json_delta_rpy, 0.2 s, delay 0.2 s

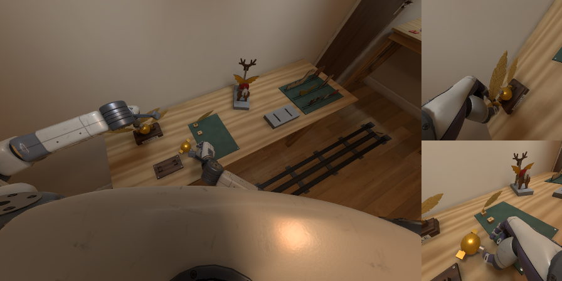R 411 95 51, 26 62 -74, 92 -39 0, 20, tips 15 22 124, 15 71 125, 6 43 74, -10 40 66, -21 39 60. L 450 344 196, -5 22 -97, -96 -28 -1, 0, tips 16 -36 124, 16 -58 125, 7 -45 63, -10 -43 56, -22 -41 51. Base. Head 3 62. Camera 114 4 717, 47 3 -88, 5 -100 0

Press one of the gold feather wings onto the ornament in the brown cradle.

{"right": {"position": {"x": 4.9, "y": 9.9, "z": -14.0}, "rotation": {"roll": 0.5, "pitch": 0.0, "yaw": 0.5}}}
